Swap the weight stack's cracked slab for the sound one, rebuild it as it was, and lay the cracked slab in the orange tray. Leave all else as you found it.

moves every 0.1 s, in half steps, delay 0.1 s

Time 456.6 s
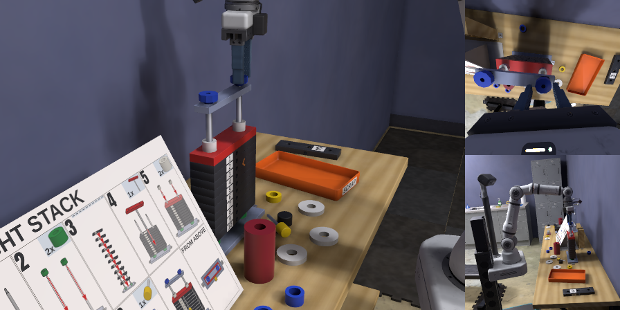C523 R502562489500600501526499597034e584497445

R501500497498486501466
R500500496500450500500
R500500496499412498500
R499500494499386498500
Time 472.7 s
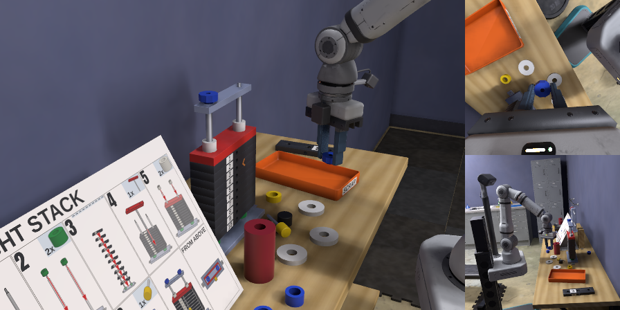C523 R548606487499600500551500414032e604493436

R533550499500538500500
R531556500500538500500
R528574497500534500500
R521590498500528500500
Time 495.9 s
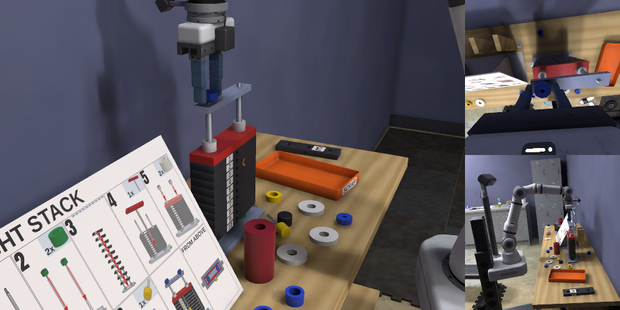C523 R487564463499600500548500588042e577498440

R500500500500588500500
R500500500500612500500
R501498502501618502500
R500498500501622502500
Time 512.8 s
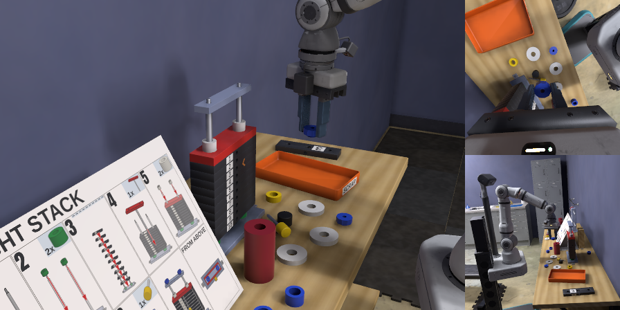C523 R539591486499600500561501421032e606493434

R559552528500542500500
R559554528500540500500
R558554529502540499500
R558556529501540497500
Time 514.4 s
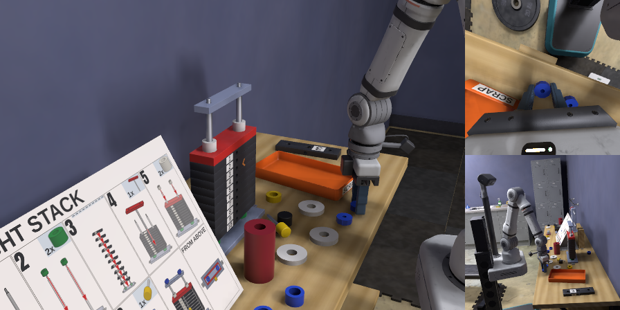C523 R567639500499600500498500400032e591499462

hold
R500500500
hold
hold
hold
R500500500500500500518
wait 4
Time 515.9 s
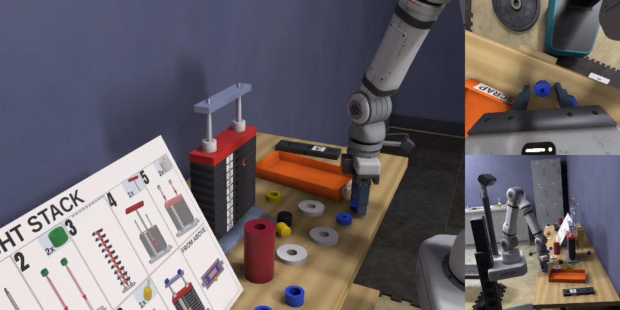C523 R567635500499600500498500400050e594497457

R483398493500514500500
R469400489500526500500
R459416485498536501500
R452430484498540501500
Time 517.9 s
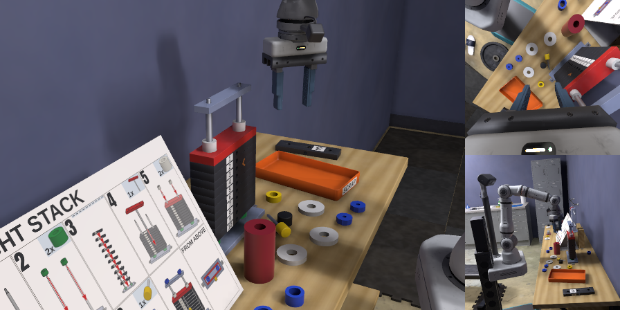C523 R524572484500600500404500471050e600493437

R451450483499542503500
R447452484500542500500
R445456485500540500500
R444458486500540500500
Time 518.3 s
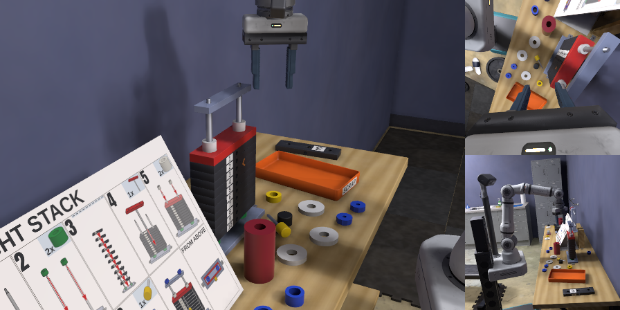C523 R513561481500600501400500500050e595494439

R442462487499540503500
R440466488501540502500
R443476489500540500500
R447492489500536500500
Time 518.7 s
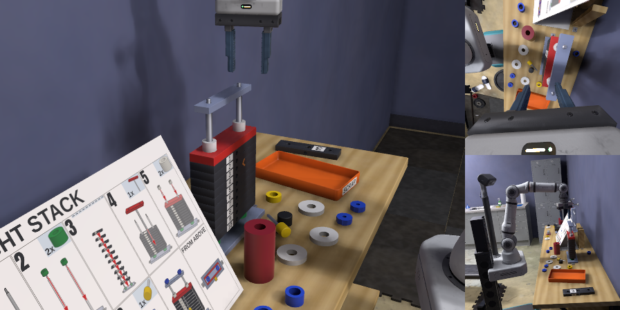C523 R502554478500600501404500527050e586496441

R458518492498528501500
R473550496498518501500
R487568497500510500500
R497564499
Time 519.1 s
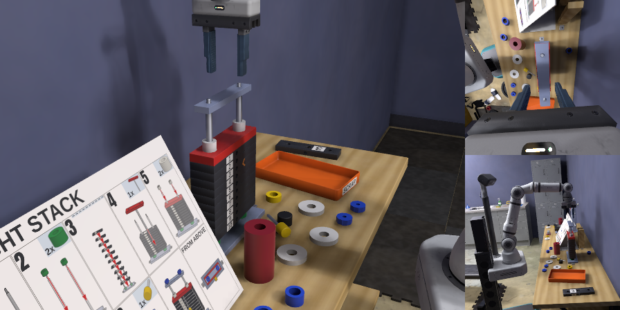C523 R494560477500600500410500544050e580498443

R500544500
hold
R500506500
hold
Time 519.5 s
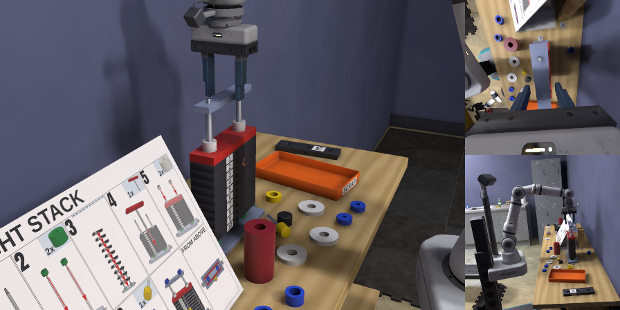C523 R494567477500600500411500545050e580498443

hold
R500498500500500500460
R500498500500500500460
R500498500500500500460
R500500500500500500460
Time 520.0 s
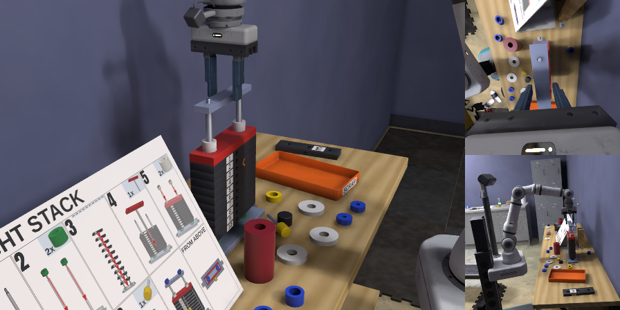C523 R494567476500600500411500545032e580498443

hold
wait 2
R500494500
R500484500
R500470500
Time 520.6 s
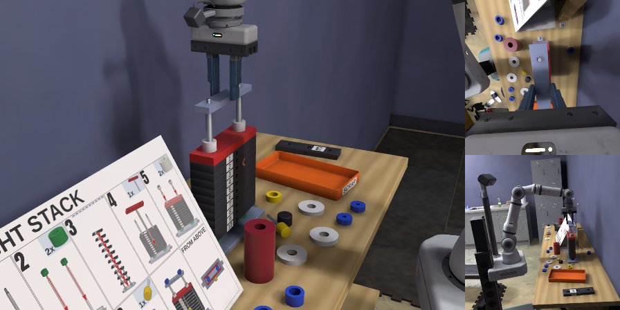C523 R494567476500600500411500545029e580498443

R500458500
R503450485
R505448466501498502500
R512470435501494502500
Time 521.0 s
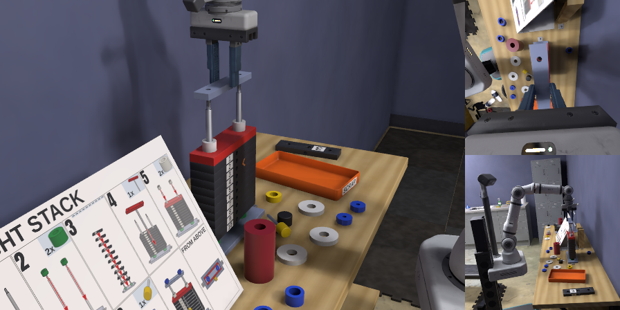C523 R494560476500600500411500545029e581497442

R514502410500490500500
R514532396499488498500
R512548395497490499500
R509558399498490501500
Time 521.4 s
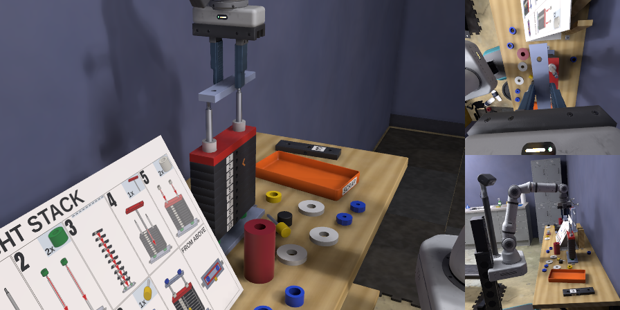C523 R496559460500600501408499540029e587495437

R506564402498490501500
R504566403500490500500
R504568406500490500500
R503570409500490500500
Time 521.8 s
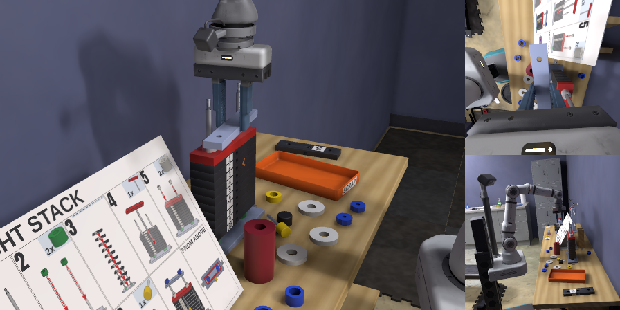C523 R498573438500600501405499533029e589495432

R503570409498490501500
R503570409498490501500
R502570407498490501500
R502572407500488500500
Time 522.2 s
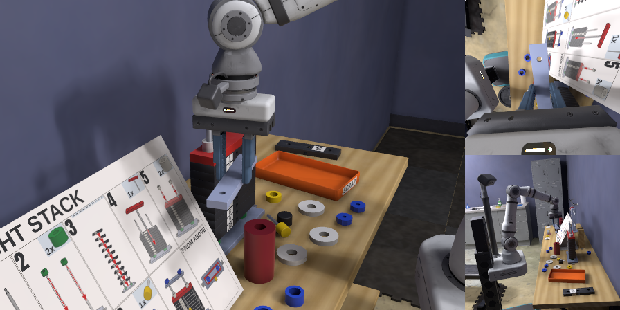C523 R499587419499600501403499526029e584496428

R503572409500488500500
R503572409500490500500
R503572409497490499500
R502574411497490499500
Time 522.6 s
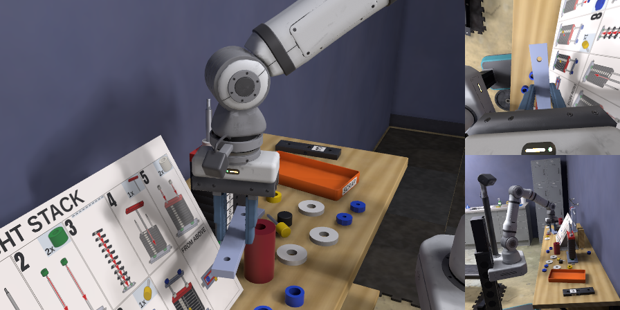C523 R499602401499600501402499519029e576499421

R502578416498490501500
R502586429500492500500
R501596445500494500500
R500600469
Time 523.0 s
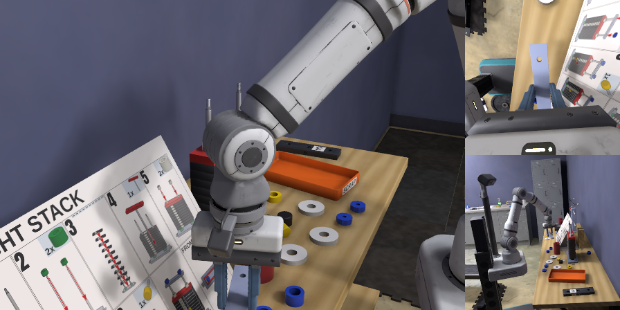C523 R500619385500600501401500512029e566505412

R500594487
R501576497
R500556500
R501530502
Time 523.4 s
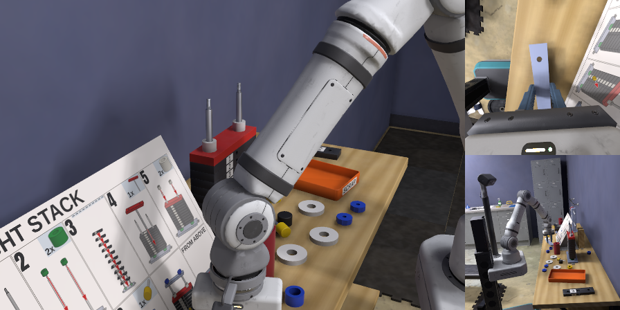C523 R499637382500600501401500512029e557511408

hold
hold
R500498500
hold
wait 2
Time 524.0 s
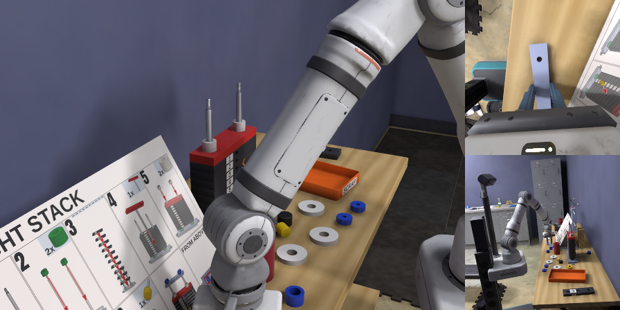C523 R499639382500600501401500512029e557511407

R500500500500500500539
hold
hold
hold
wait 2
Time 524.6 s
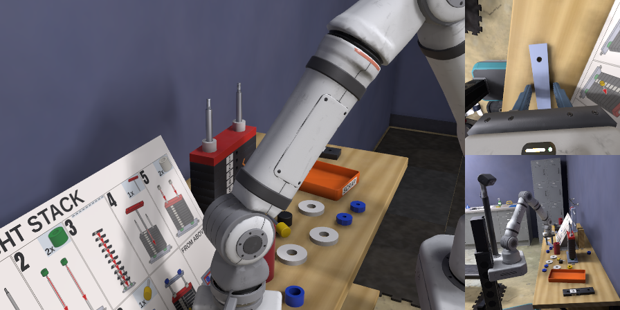C523 R499639382500600501401500512049e556511407

hold
hold
R500494500
R501478502
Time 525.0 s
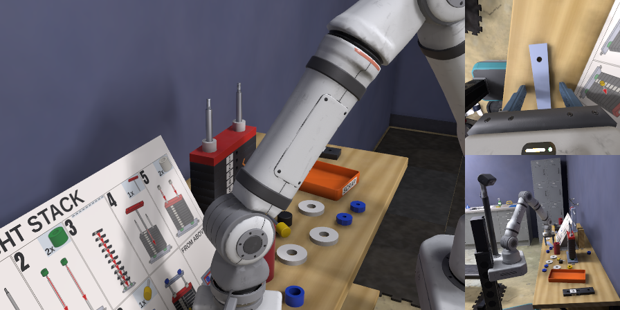C523 R499639382500600501401500512068e557511407

R500456504
R500426509
R498406521500502500500
R496404545500504500500
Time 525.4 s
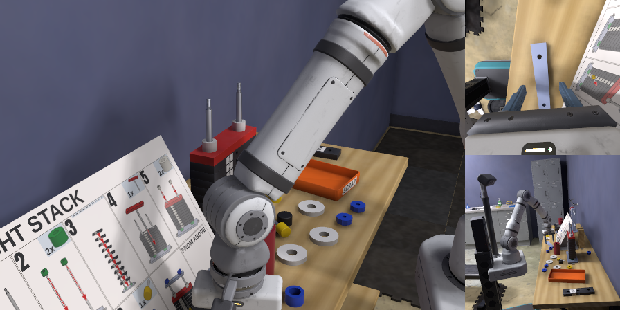C523 R499631383500600501401500512068e561508410

R493414569500508500500
R490426586500510500500
R489432593500510500500
R490436595502510499500
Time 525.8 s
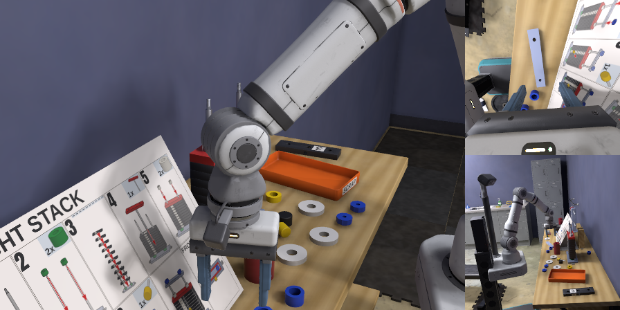C523 R498613395499600500401499516068e571501419

R488436596502510499500
R489438598502510499500
R488440599500510500500
R488442599500510500500
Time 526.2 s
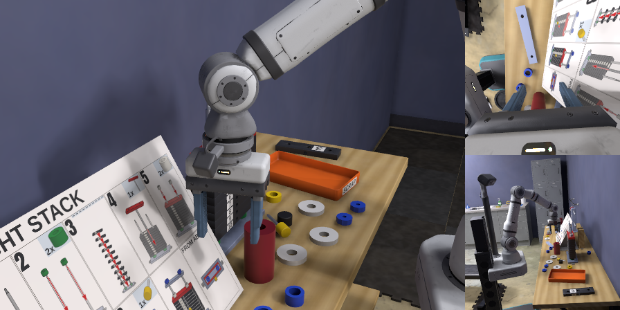C523 R496599416500600500403500524068e578498428

R486442599502510499500
R483444599502510499500
R479446599502512499500
R475450600500512500500
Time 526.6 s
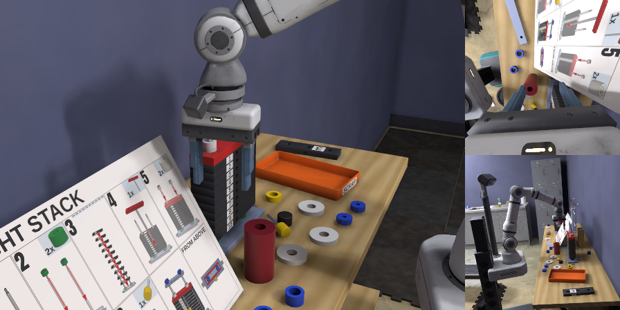C523 R492587436500600500405500530068e580497433

R475452600500510500500
R480454602500510500500
R490456604503510501500
R511462605503512501500
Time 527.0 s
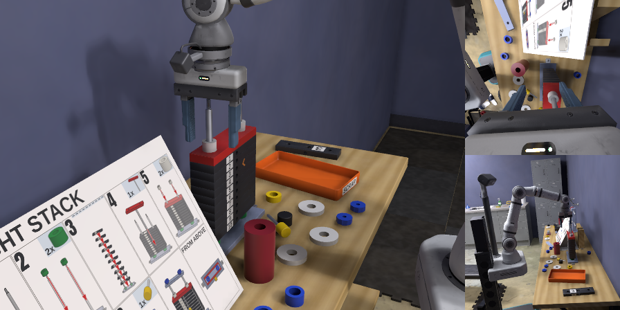C523 R488577456500600499407500538068e577498439

R528474598502512499500
R533500578500510500500
R526530552500506500500
R515560526
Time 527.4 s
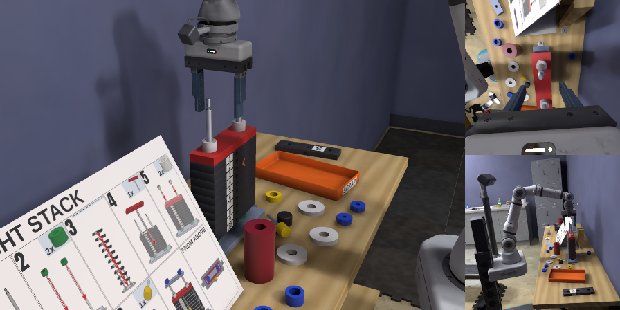C523 R493575474500600500410500544068e579498443

R505576511
R501574502
R500558500
R500544500
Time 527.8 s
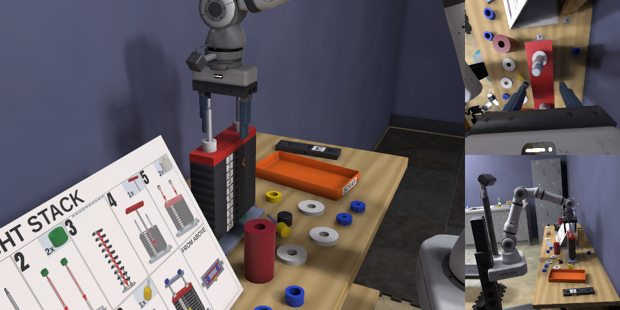C523 R494588477500600500411500545068e576499445

R500534500
R500520500
hold
hold
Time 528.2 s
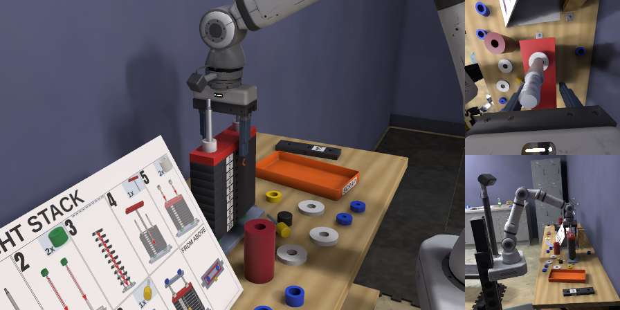C523 R494594477500600500411500545068e574500445

hold
R500500500500500500460
R500500500500500500460
R500500500500500500460
R500498500
R500490500
R502482499
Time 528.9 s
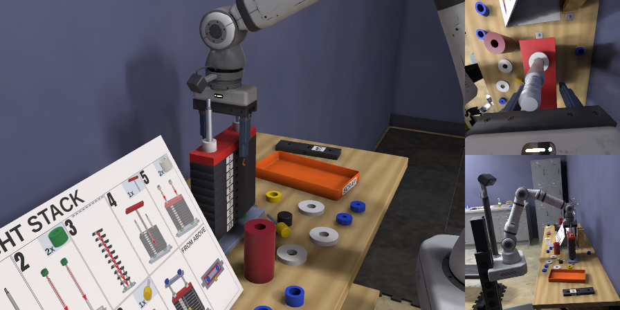C523 R494594477500600500411500545061e574500445

R502484499500500500460
R502492499500500500460
R500496500500500500490
R500496500500500500490
R500496500500500500490
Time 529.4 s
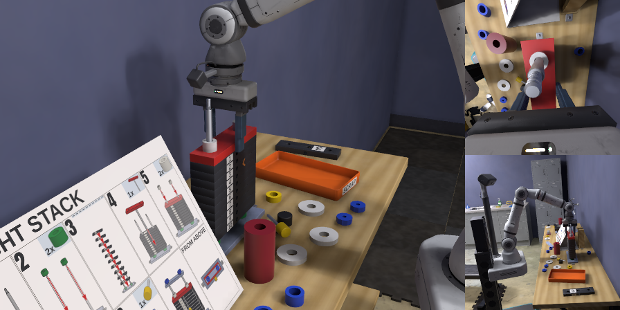C523 R494592477500600500411500545050e575500445

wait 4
R502494499
R502492499
hold
hold
R502484499
R502478499
R502476499
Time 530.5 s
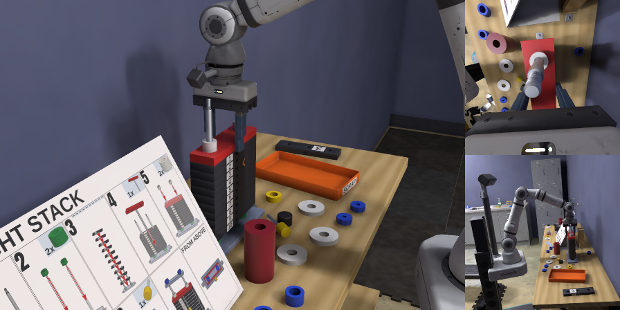C523 R494592477500600500411500545050e575500445

hold
hold
hold
hold
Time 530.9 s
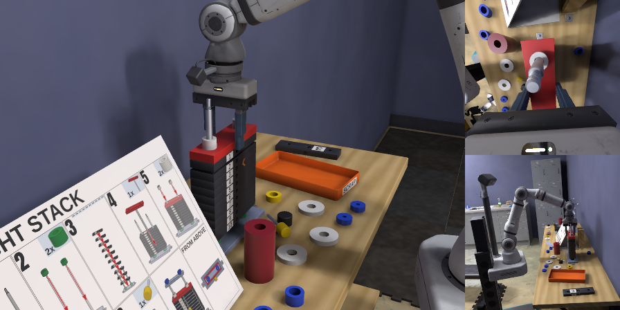C523 R494591477500600500411500545050e575500445

hold
R502480499
R502476499
R502472499
R504460498
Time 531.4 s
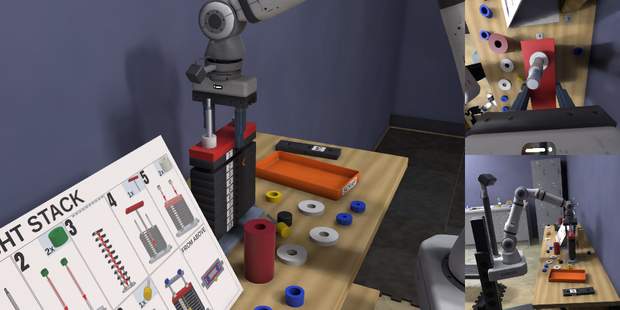C523 R494590477500600500411500545050e576499445

R502462499
R502466499
R502476499
R502474499
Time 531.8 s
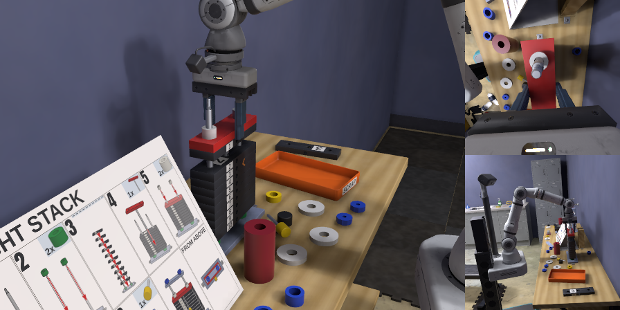C523 R494586477500600500411500545050e577499444

R504472500
R504474500
R502474499
R502474499
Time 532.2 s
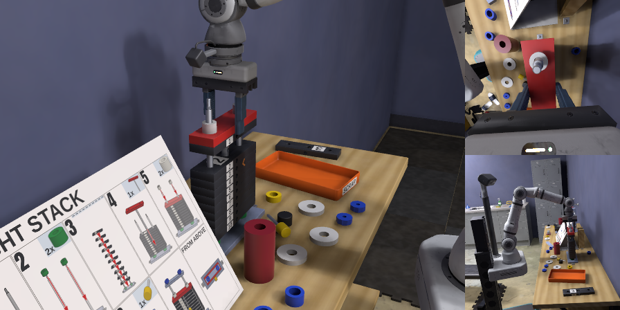C523 R494583477500600500411500545050e577499444

R504472498
R504474500
R502474499
R502474499
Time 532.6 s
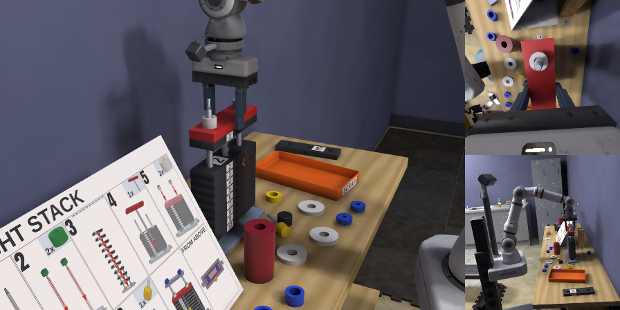C523 R494581477500600500411500545050e578498444

R502472499
R504472498
R504472498
R502474499
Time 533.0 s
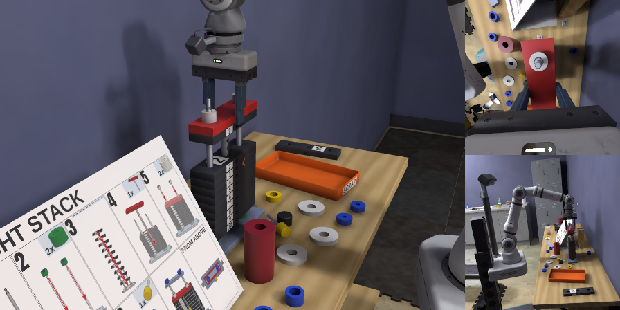C523 R494578477500600500411500545050e579498443

R502474499
R502474499
R504474498
R504472498
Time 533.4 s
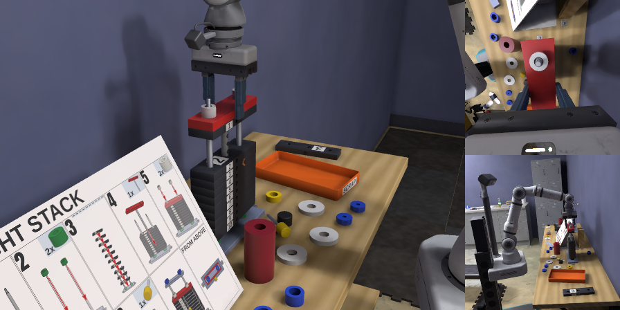C523 R494576476500600500411500545050e579498443

R504474500
R503474501
R502474499
R502472499
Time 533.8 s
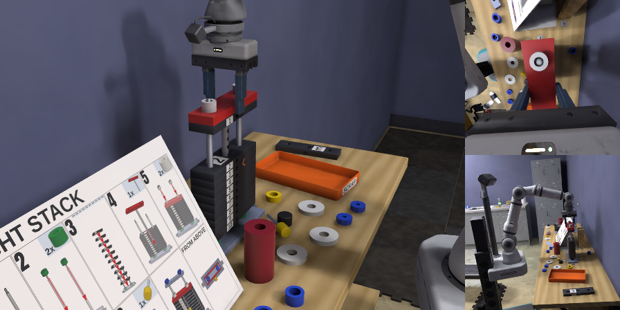C523 R494573477500600500411500545050e580498443

R504472498
R504474500
R502474499
R502474499
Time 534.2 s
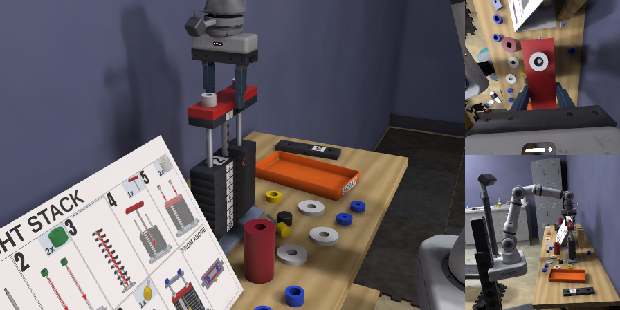C523 R494570477500600500411500545050e580498443

R502472499
R504472498
R504472498
R504474498
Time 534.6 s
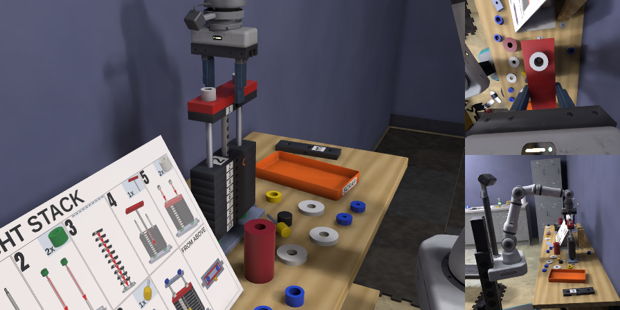C523 R494568476500600500411500545050e580498443

R502474499
R503474501
R502472499
R504472498
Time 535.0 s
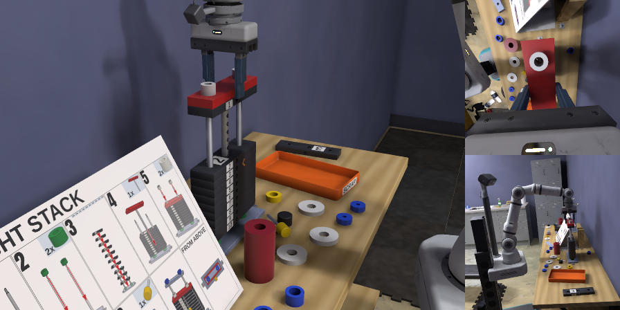C523 R494566477500600500411500545050e580498443

R504472498
R504474500
R503474501
R502474499
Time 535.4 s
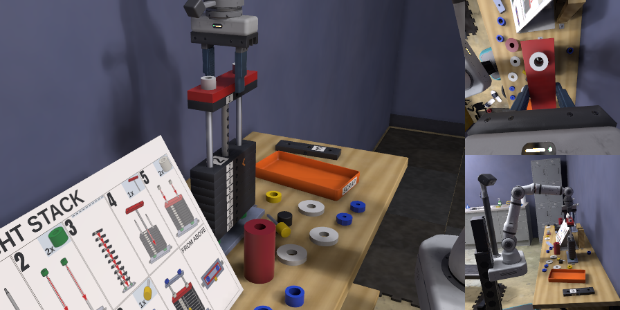C523 R494563477500600500411500545050e581497443

R504474498
R504472498
R504472498
R502472499
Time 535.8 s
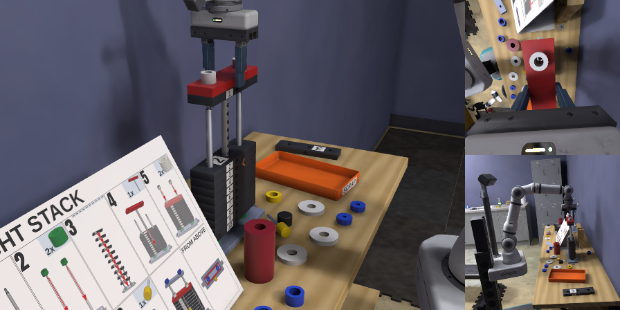C523 R494560476500600500411500545050e581497442

R502474499
R502474499
R504474498
R504474498
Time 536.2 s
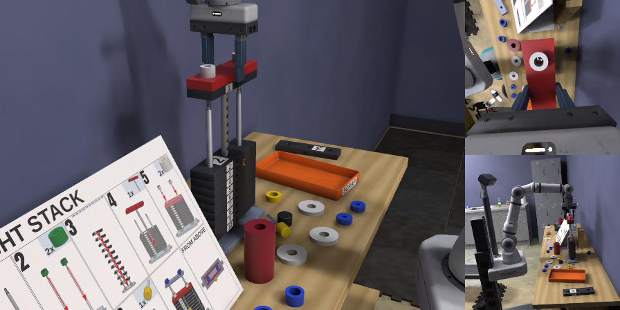C523 R494558476500600500411500545050e581497442

R504476498
hold
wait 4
R504488500
R506488499
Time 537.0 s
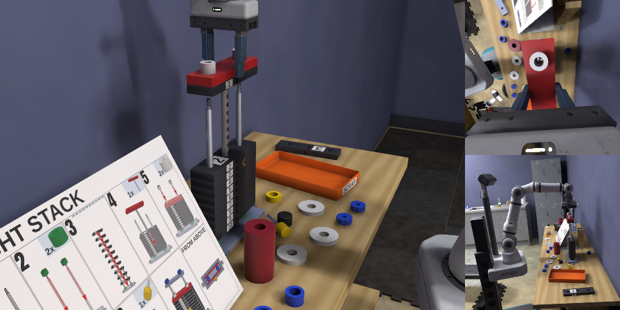C523 R494557476500600500411500545050e581497442

hold
hold
hold
hold
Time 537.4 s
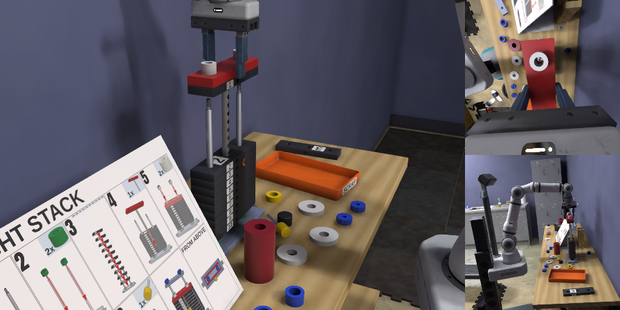C523 R494557476500600500411500545050e582497442

R502490499
R502494499
R502498499
R504498498
R504498498
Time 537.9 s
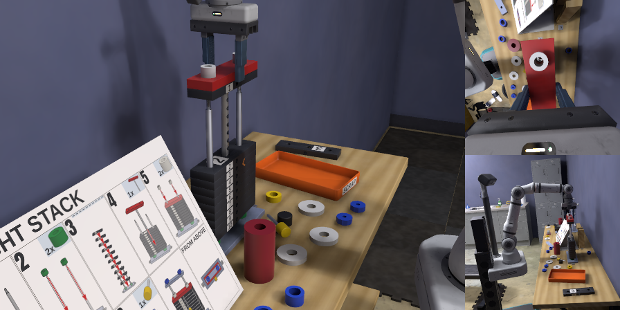C523 R494559476500600500411500545050e581497442

R504496498
R502496499
R504498498
R504498500
